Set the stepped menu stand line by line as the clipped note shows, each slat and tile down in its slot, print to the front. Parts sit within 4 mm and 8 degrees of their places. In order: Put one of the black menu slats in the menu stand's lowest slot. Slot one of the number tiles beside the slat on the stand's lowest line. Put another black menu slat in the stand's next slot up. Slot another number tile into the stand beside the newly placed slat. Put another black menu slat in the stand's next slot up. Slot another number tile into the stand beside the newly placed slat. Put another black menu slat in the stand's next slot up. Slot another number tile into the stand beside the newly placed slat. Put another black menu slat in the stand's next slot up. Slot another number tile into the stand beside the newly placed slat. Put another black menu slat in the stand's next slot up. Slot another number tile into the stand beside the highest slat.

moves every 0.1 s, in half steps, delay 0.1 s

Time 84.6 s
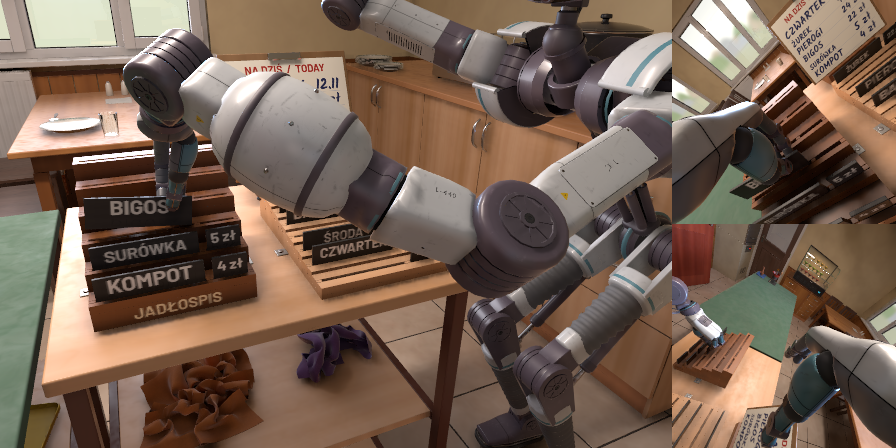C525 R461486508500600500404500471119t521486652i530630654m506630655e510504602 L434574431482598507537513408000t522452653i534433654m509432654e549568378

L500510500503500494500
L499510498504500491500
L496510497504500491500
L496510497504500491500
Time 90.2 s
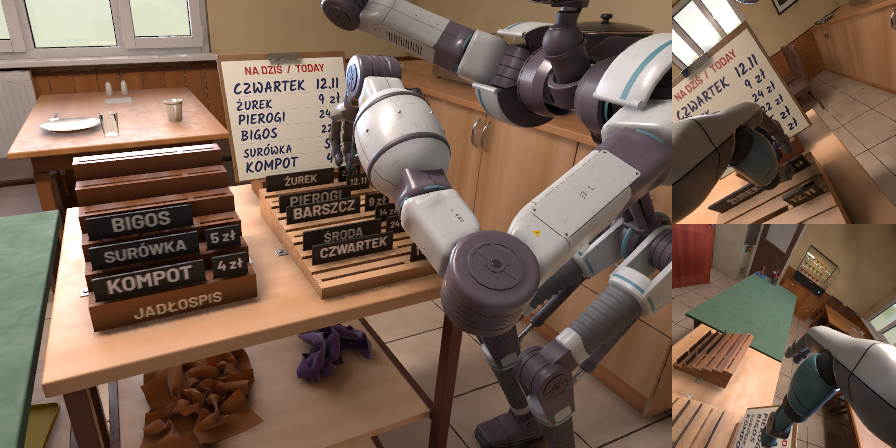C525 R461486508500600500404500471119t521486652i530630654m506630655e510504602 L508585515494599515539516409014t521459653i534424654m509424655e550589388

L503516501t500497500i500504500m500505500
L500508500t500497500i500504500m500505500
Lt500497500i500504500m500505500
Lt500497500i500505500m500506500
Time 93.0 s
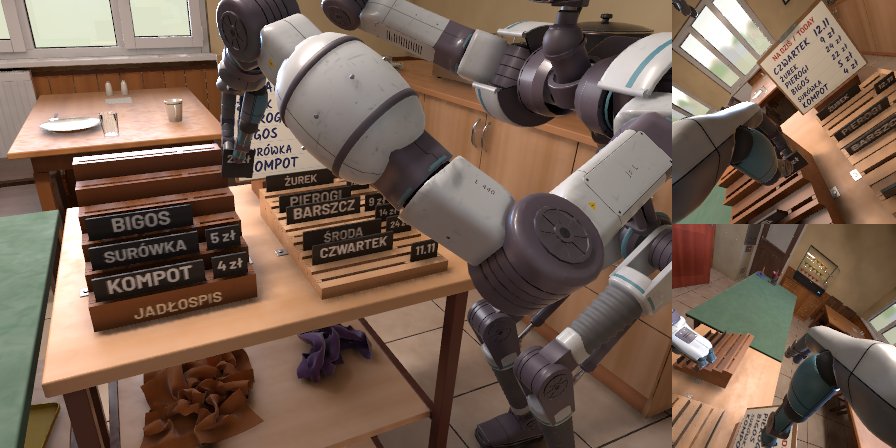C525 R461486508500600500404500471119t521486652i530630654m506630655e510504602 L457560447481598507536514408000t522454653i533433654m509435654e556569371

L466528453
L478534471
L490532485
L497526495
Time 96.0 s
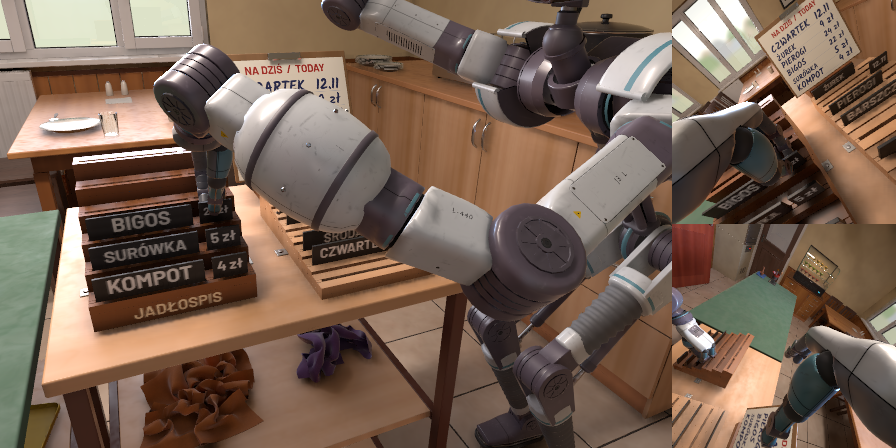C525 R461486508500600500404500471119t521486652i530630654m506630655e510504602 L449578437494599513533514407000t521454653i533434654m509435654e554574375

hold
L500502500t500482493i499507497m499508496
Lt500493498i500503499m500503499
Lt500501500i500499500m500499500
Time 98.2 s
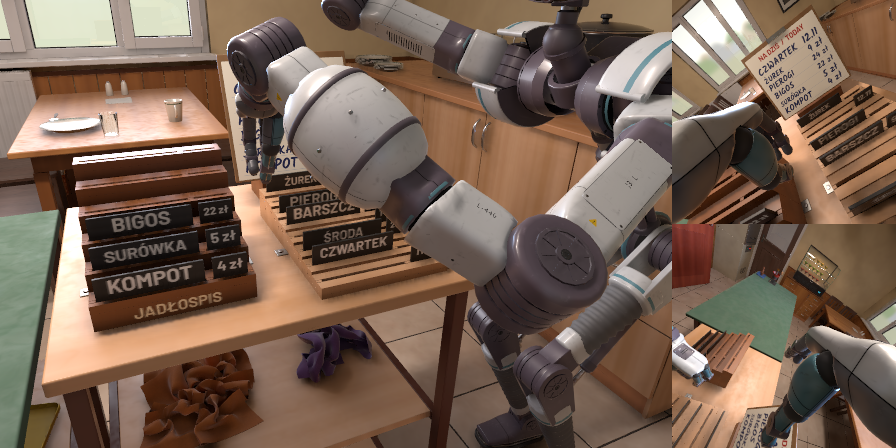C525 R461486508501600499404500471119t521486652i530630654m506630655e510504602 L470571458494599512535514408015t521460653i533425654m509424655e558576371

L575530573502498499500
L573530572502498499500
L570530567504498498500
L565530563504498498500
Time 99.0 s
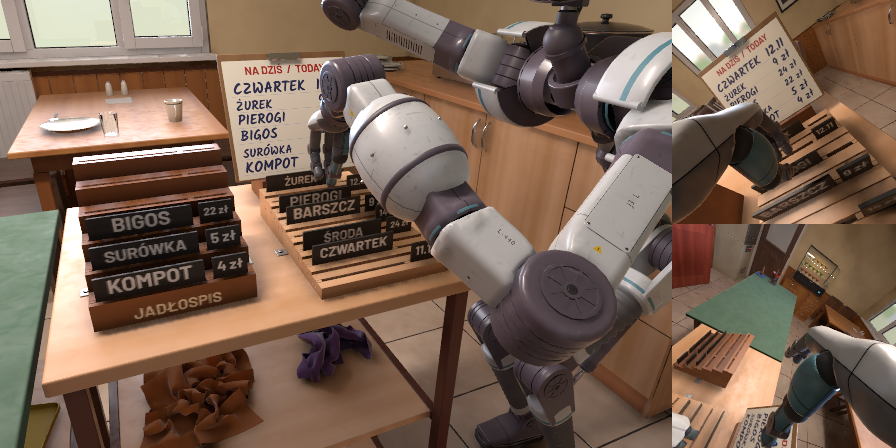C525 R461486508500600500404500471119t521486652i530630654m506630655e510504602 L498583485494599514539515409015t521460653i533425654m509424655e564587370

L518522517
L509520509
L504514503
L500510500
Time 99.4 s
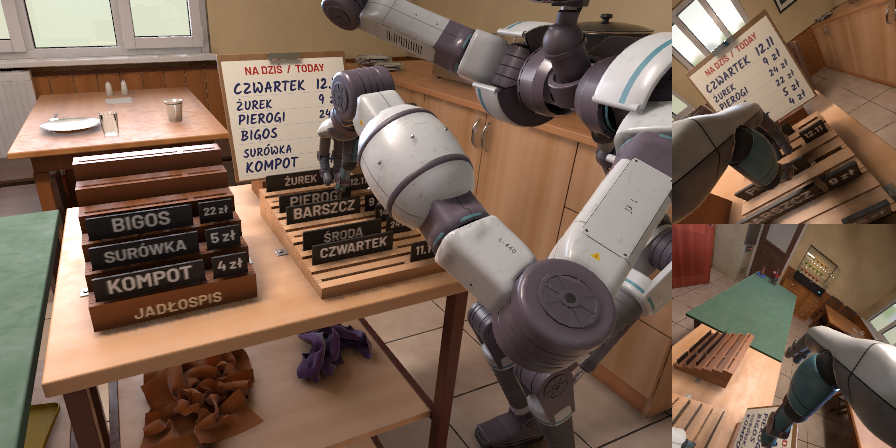C525 R461486508500600500404500471119t521486652i530630654m506630655e510504602 L501588488494599514539515409015t521460653i533425654m509424655e565591371

hold
hold
hold
L499508498t500498500i500502500m500503500
L499516498t500496500i500504500m500505500
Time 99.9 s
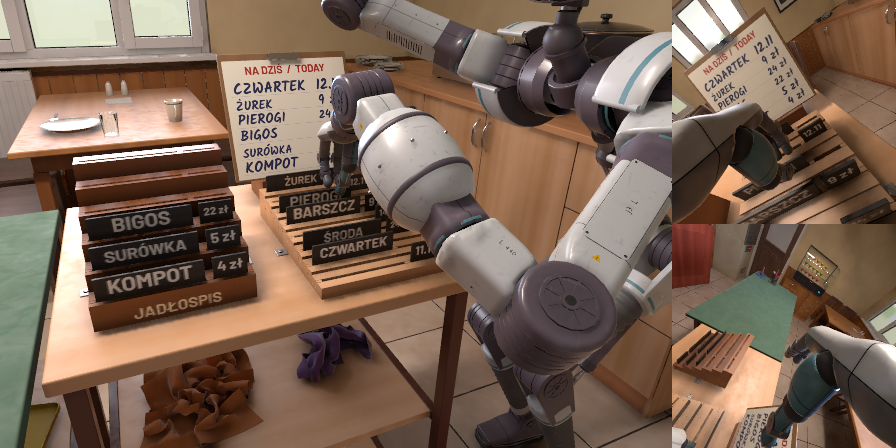C525 R461486508500600500404500471119t521486652i530630654m506630655e510504602 L501589488494599514538515409015t521460653i533425654m509424655e566592371

L499514498i500504500m500505500
L498508501t500497500i500505500m500505500
Lt500497500i500505500m500505500
L500500500t500497500i500505500m500505500
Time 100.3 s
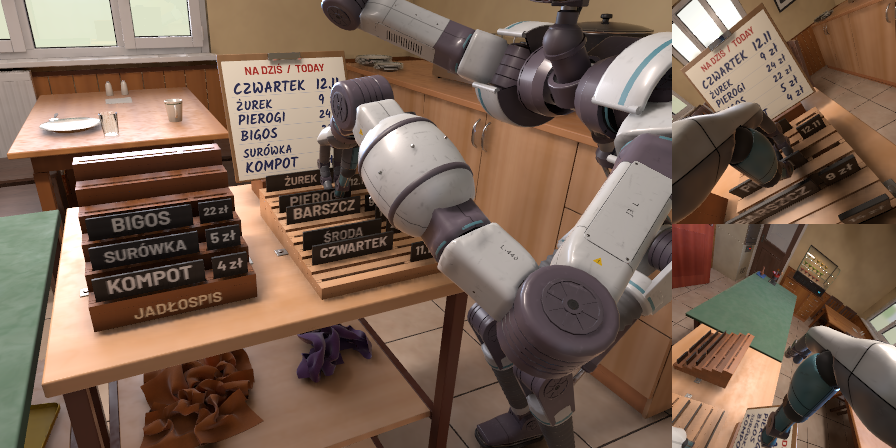C525 R461486508500600500404500471119t521486652i530630654m506630655e510504602 L501591488494599514539515409006t521456653i533430655m509430655e567593371

Lt500501500i500501500m500501499
Lt501492497i499503498m500503497
Lt502483494i498506497m499507496
Lt502477492i498509496m499510495
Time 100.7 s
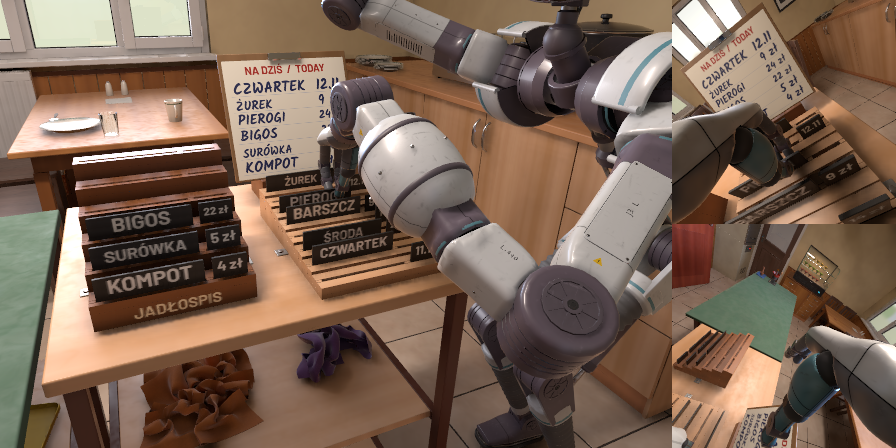C525 R461486508500600500404500471119t521486652i530630654m506630655e510504602 L501591488494599514538515409002t522455653i533433654m509433654e567593371

L500498500t502479492
L500492500i498510496
L501476502499500503500
L501458502498500505500
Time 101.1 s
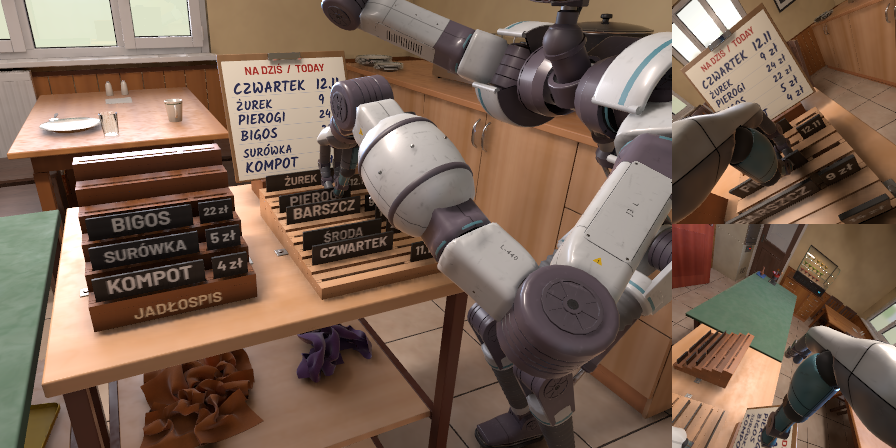C525 R461486508500600500404500471119t521486652i530630654m506630655e510504602 L501591488494599514538515409000t522453652i533433654m509433654e567593371

L497432499m499510495
L493412495
L483400489498500501500
L470400482499500503500
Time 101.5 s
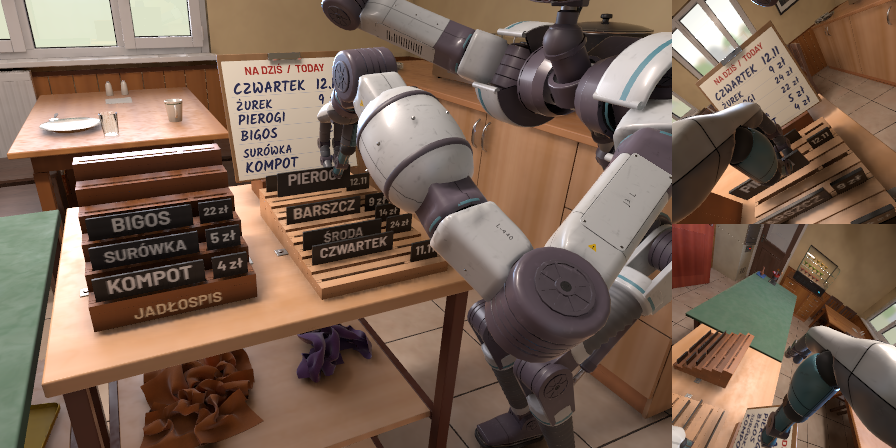C525 R461486508500600500404500471119t521486652i530630654m506630655e510504602 L500577487492599514538516409000t522453652i533433654m509433654e562586372

L452412469497500504500
L436432457497500504500e478444501
L424458448497498504500
L414480442497498504500
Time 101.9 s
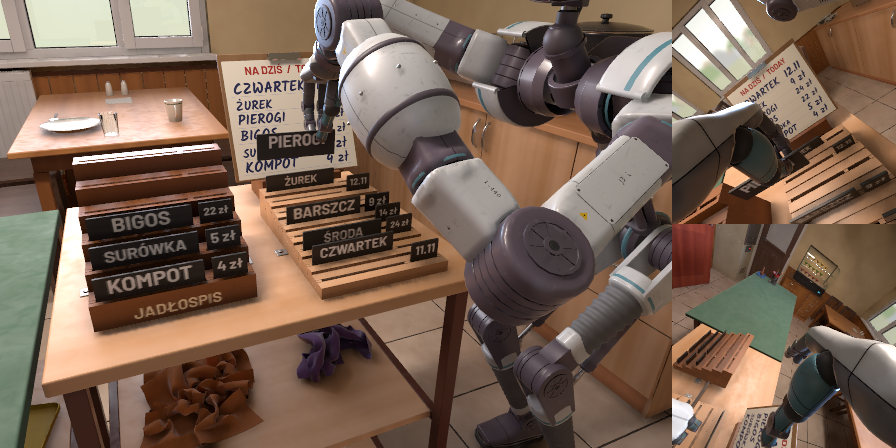C525 R461486508500600500404500471119t521486652i530630654m506630655e510504602 L491559481490599512537515409000t522453652i533433654m509433654e555573373

L412494441497500506500
L412500441497500506500
L411504439497500506500
L411504439497500506500
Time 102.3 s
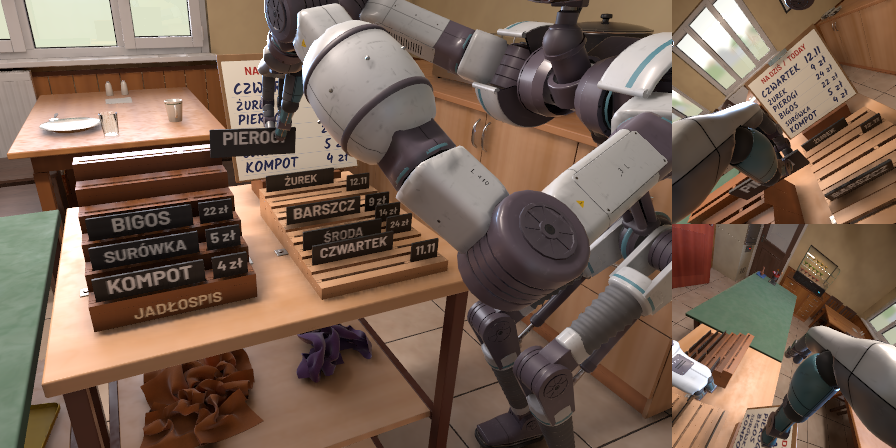C525 R461486508500600500404500471119t521486652i530630654m506630655e510504602 L472556468487599510537515408000t522453652i533433654m509433654e553569374

L411504439494498506500e485474510
L412504441494498506500
L414502442497500506500
L418504444497500506500
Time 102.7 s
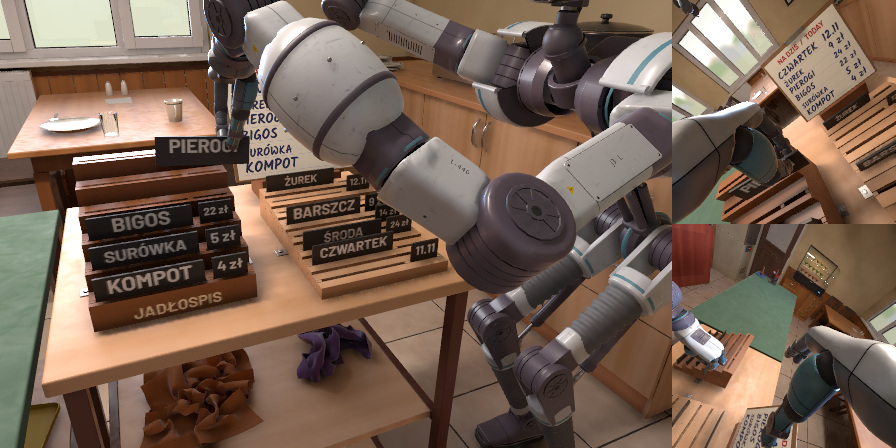C525 R461486508500600500404500471119t521486652i530630654m506630655e510504602 L450557454484598508537513408000t522453652i533433654m509433654e548564379

L426506451
L436508457
L447510465
L460512472
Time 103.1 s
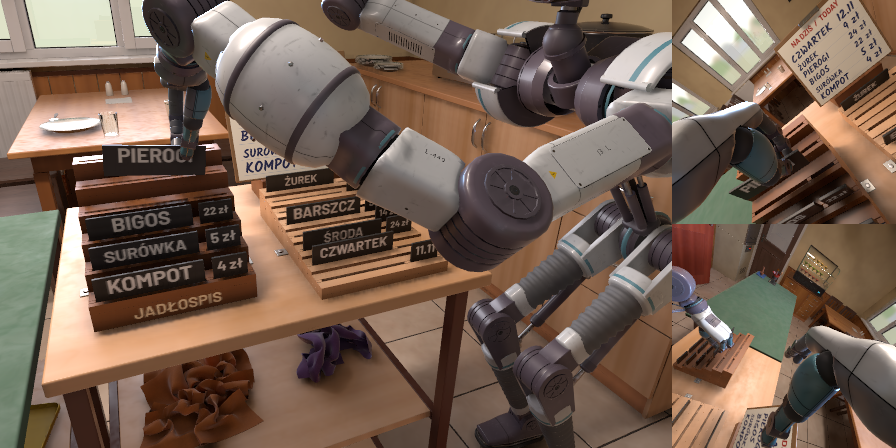C525 R461486508500600500404500471119t521486652i530630654m506630655e510504602 L436558445482598508536514408000t522453652i533433654m509433654e544560383

L475518484
L487518493
L496516497
L500512500
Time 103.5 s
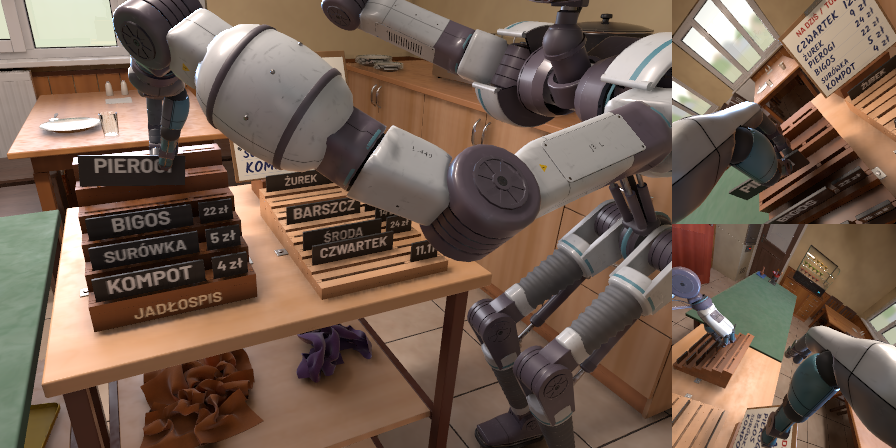C525 R461486508500600500404500471119t521486652i530630654m506630655e510504602 L430561441482598507536513408000t522453652i533433654m509433654e542559386

hold
L500502500
hold
hold
L500504500
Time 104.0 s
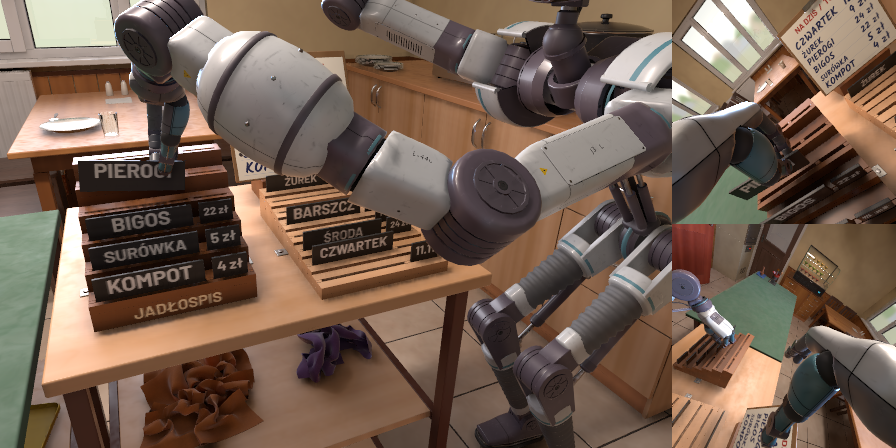C525 R461486508500600500404500471119t521486652i530630654m506630655e510504602 L430562441481598507537513408000t522453652i533433654m509433654e543561385

L500508500
L500510500499502498500
L501510497e501496497
L500510500
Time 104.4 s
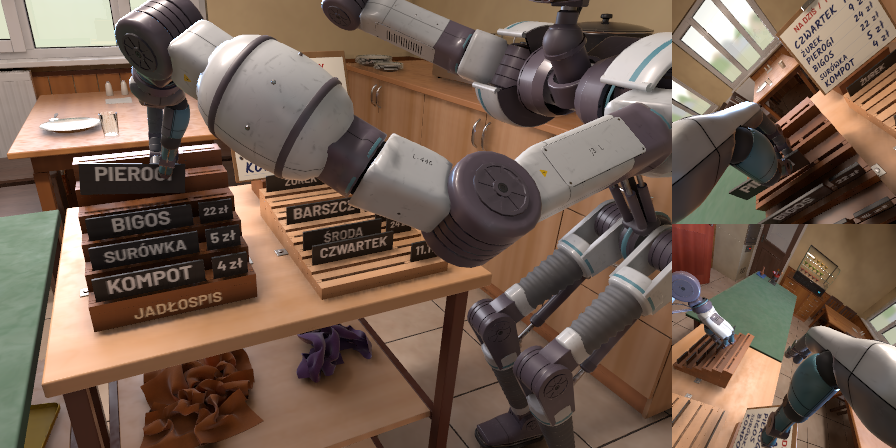C525 R461486508500600500404500471119t521486652i530630654m506630655e510504602 L430564441482598507536513408000t522453652i533433654m509433654e543561385

L500510500
L499512503
L497510504
L497510504501500497500
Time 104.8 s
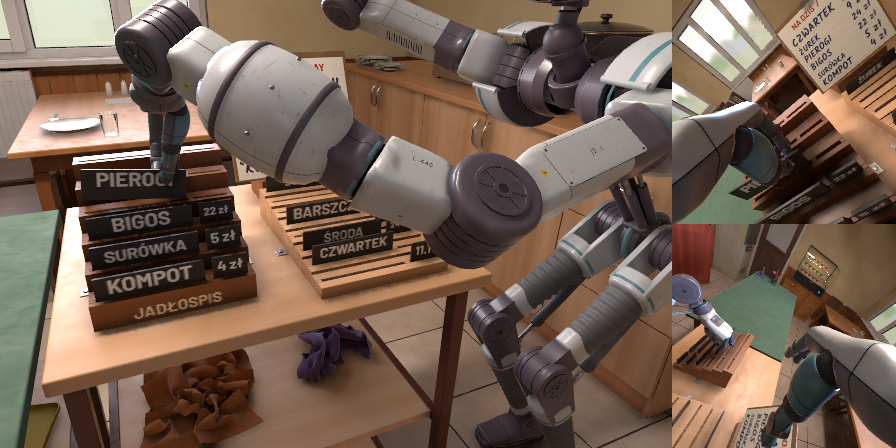C525 R461486508500600500404500471119t521486652i530630654m506630655e510504602 L430566441482598506536513407000t522453652i533433654m509433654e543562385

L501510502502500495500
L502510499503500494500
L498510496504500491500
L495510496503500489500
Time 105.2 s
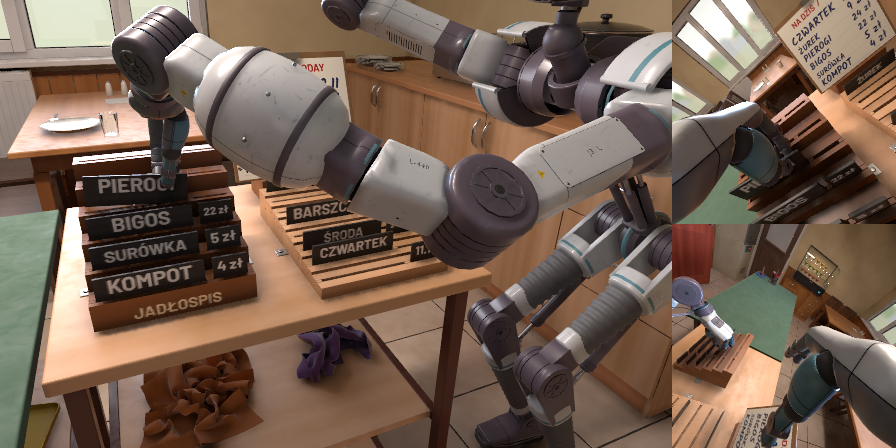C525 R461486508500600500404500471119t521486652i530630654m506630655e510504602 L430568441485599508536513408000t522453652i533433654m509433654e542562386

L495510498504500491500
L495510498502500492500
L496508497502500495500
L497502499
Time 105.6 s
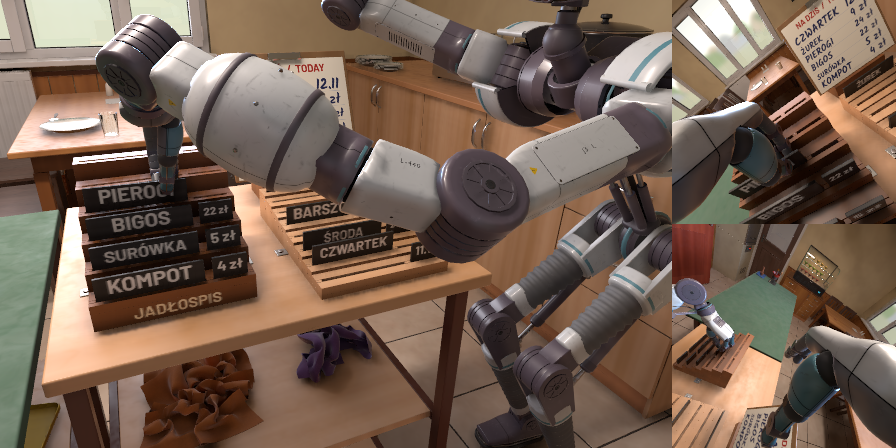C525 R461486508500600500404500471119t521486652i530630654m506630655e510504602 L429571441493599511537512408000t522453652i533433654m509433654e540561390

hold
hold
Lt501485495i499507498m499507497
Lt500495498i500502499m500503499
Lt500501500i500500499m500499500
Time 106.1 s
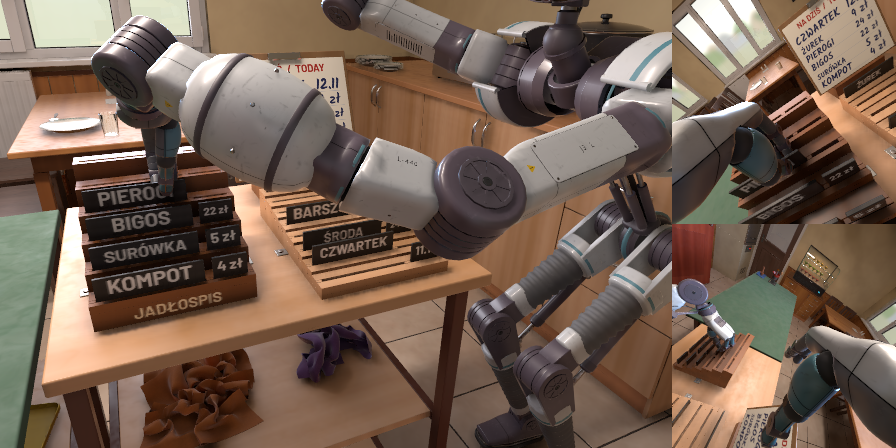C525 R461486508500600500404500471119t521486652i530630654m506630655e510504602 L429571440493599511537513408000t521453652i533433654m509433654e540561390

Li500499500
Lm500499500
Lt500501500i500499500m500499500
Lt500503500i499497500m500497500
Lt500504500i499495500m500496500
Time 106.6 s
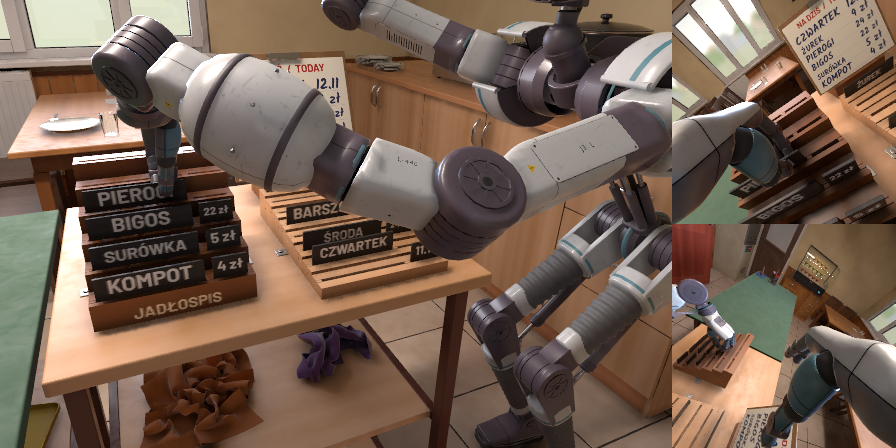C525 R461486508500600500404500471119t521486652i530630654m506630655e510504602 L429571440493599511537513408004t521455652i533431654m509431654e540561390

Li500497500m500496500
Lt500501500m500496500
L500498500t500499500
L501480502
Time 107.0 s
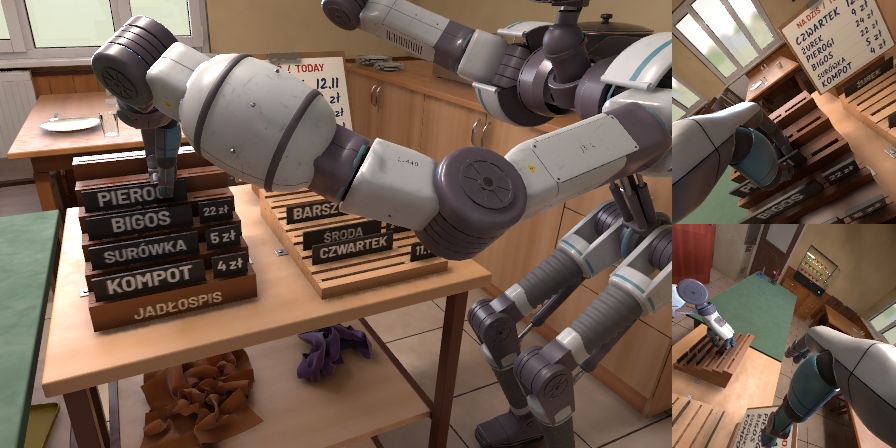C525 R461486508500600500404500471119t521486652i530630654m506630655e510504602 L429571440493599511537513408010t521458652i533427654m509428653e540561390

L506462503
L532448508i500499500m500498501
L562450514t500501501i500498501e526502459
L589476518502500499500t500502501e543526441
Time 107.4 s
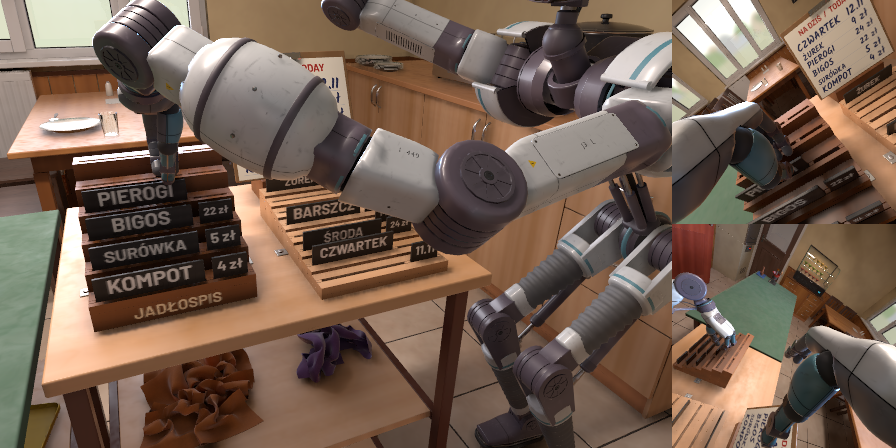C525 R461486508501600499404500471119t521486652i530630654m506630655e510504602 L432564441493599511537512408011t521457652i533427654m509426654e540559388

L603506522
L607528522i501499500
L606534525
L606536525503500496500
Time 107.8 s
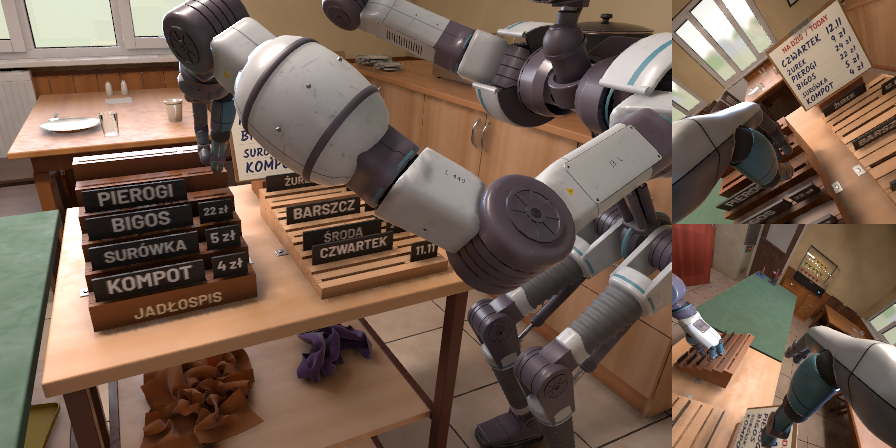C525 R461486508500600499404500471119t521486652i530630654m506630655e510504602 L452563446493599511537513408014t521459653i533425655m509425654e551567375

L606534525e563546453
L605536523504500498500e566540453
L607536522504500498500
L605536523
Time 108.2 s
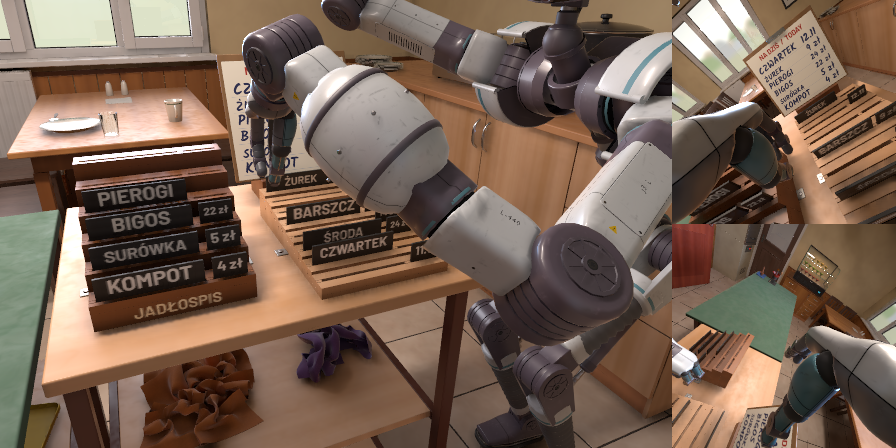C525 R461486508501600499404500471119t521486652i530630654m506630655e510504602 L475570451493599511538513408014t521459653i534424655m509425654e565578365

L606536525503500496500
L606536525
L605536523504500498500
L604534524
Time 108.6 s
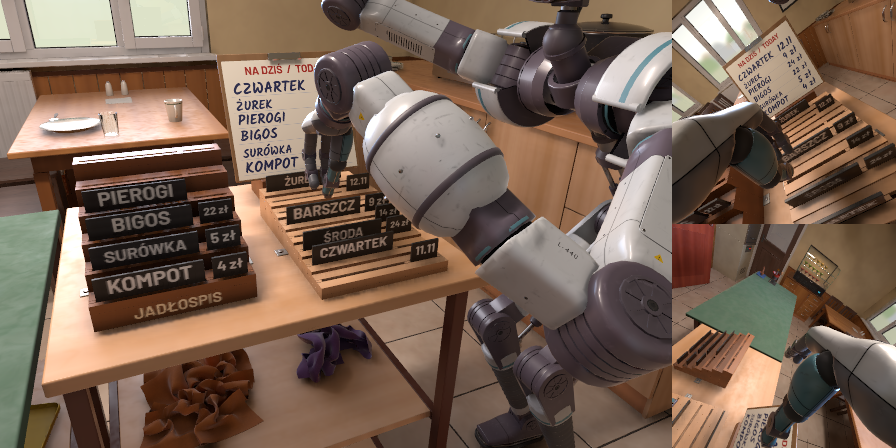C525 R461486508501600499404500471119t521486652i530630654m506630655e510504602 L498578456493599512539514409014t521459653i534424655m509425654e579585357

L601534523503500496500e564518470
L590532520e558512473
L577530516
L560530515
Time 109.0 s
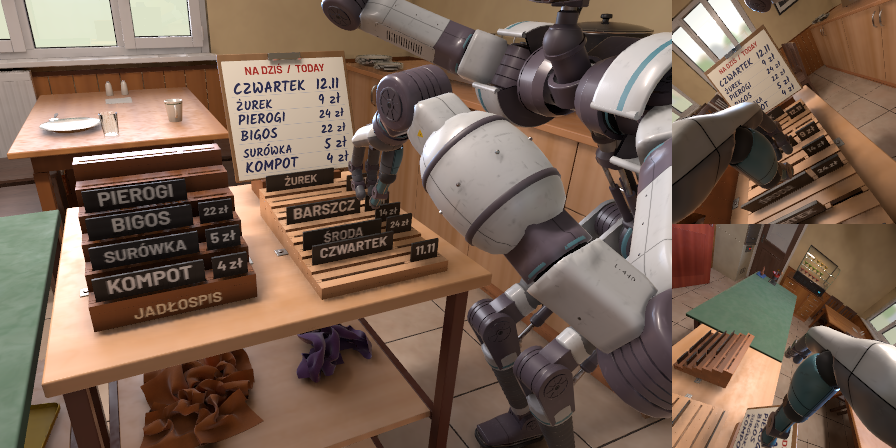C525 R461486508500600499404500471119t521486652i530630654m506630655e510504602 L519585460493599513539515409014t521459653i534424655m509425654e592589351

L547528511
L529524507
L515522503
L504516500
